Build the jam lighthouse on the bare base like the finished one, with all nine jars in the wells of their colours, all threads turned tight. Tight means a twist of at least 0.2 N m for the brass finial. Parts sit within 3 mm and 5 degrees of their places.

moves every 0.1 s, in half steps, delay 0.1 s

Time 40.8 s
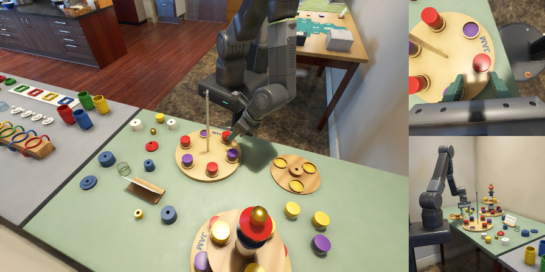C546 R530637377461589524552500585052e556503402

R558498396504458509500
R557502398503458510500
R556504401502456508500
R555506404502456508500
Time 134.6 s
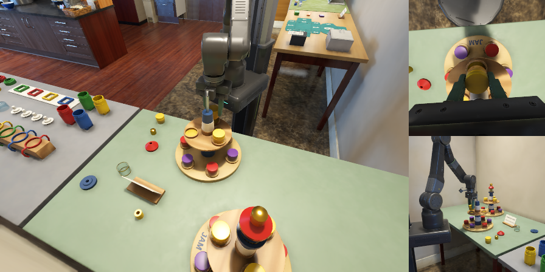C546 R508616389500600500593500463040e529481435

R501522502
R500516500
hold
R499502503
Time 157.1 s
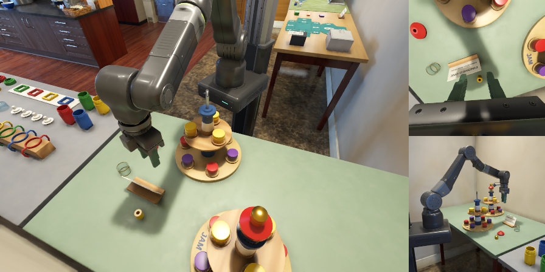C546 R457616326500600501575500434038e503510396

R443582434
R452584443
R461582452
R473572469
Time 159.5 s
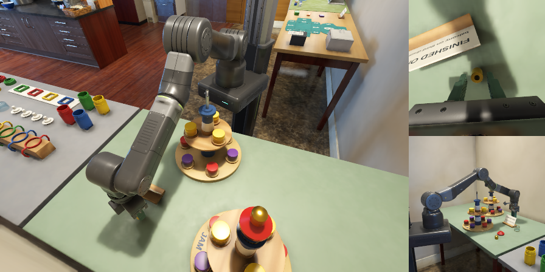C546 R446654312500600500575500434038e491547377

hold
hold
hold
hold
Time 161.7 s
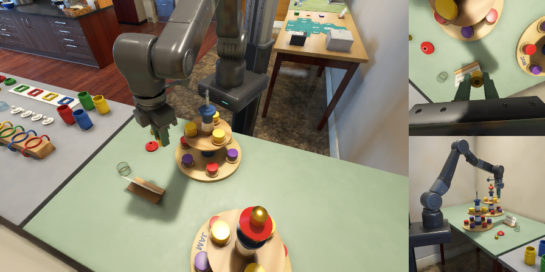C546 R475595343499600500566500425023e516490418

R568438580502506499500
R568440580502506499500
R564442576
R559448571500504500500
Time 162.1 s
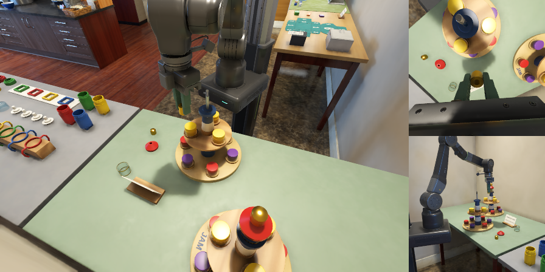C546 R489582360500600500563500422023e524480438

R551456558500502500500
R538466546
R528474533
R520482523
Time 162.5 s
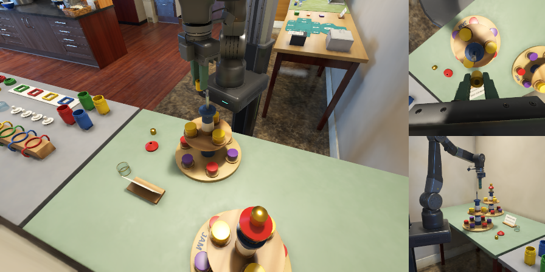C546 R500573372500600500562500422023e529477452

R511488513
R503496505
hold
hold
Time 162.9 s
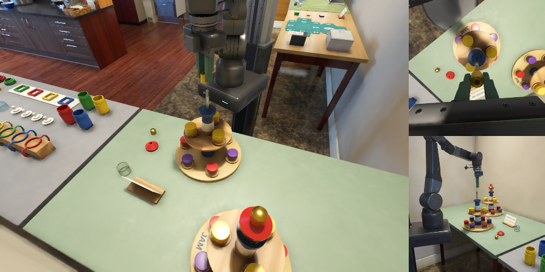C546 R501571374500600500562500422023e529476454

hold
hold
hold
R500500500
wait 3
R504514507
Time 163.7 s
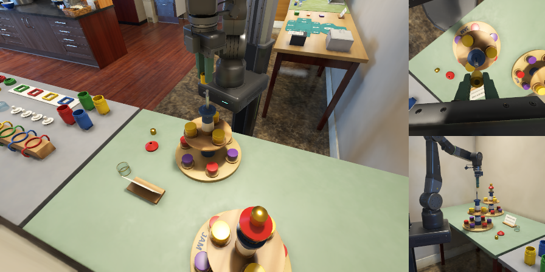C546 R501572374500600500562500422023e529476454

R508528512
R509532509
R504528505
R501522502
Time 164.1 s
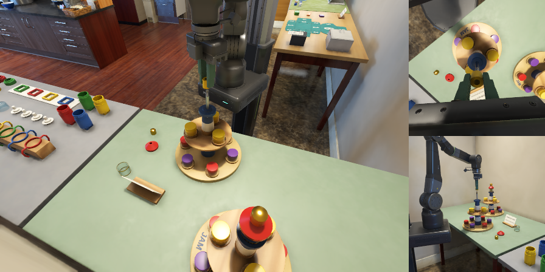C546 R502578375500600500562500422023e529477453

R498516501
R499508503
R501502502
hold
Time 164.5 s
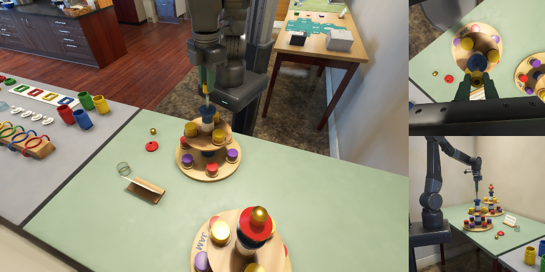C546 R502580375500600500562500422023e529477452

hold
R498520501
R498542501
R500552500
R501548502
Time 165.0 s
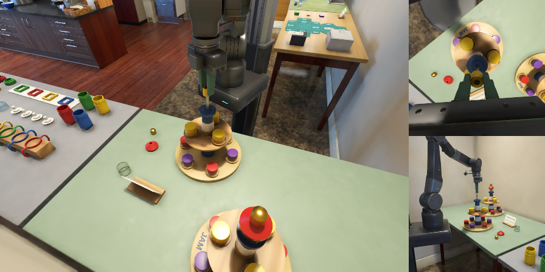C546 R502587375500600500562500422023e529478448

R501540502
R499532503
R499524503
R499518503
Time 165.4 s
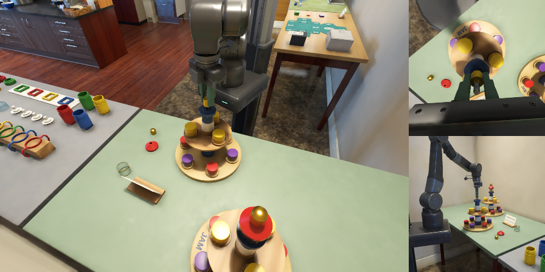C546 R502594375500600500562500422023e528479443

R501510502
R500502500
hold
hold
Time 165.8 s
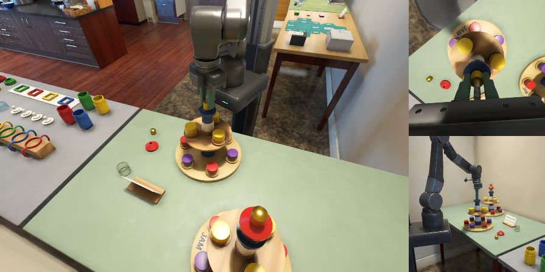C546 R502596375500600500562500422023e528479442

R501500502500500500511
hold
hold
hold
R498490501
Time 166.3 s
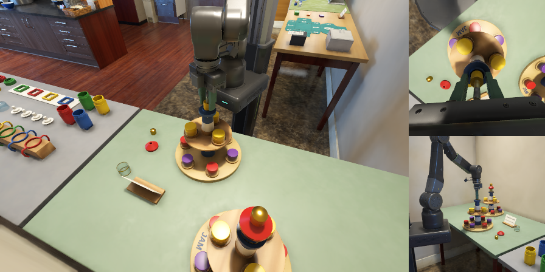C546 R503596375500600500562500422034e528479442

R498472501
R498452501
R499434503
R475442499500506500524
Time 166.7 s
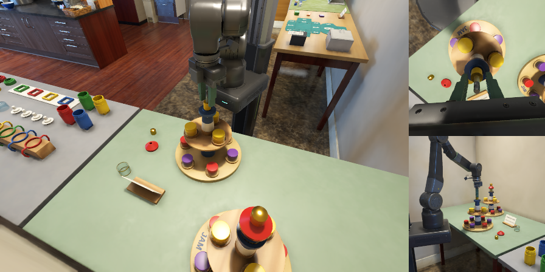C546 R502589375500600500562500422034e529478448

R431476496500516500500
R397510490500524500500
R386528487500530500500
R387536484500532500500
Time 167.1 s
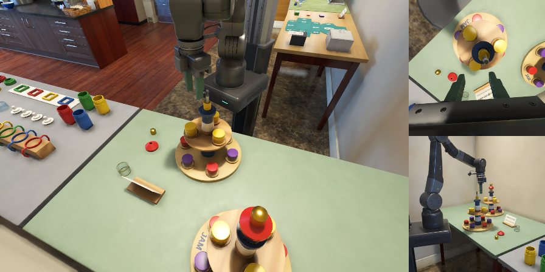C546 R487585373500600500552500414058e523479442

R387542484500534500500
R389546483500536500500
R393550481501538502500
R398556479499540503500
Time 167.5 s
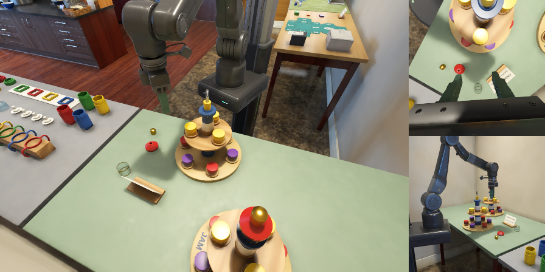C546 R463594370501600500528500404058e509486428

R404564476499540503500
R409572473499540503500
R415578473500538500500
R420582473500536500500
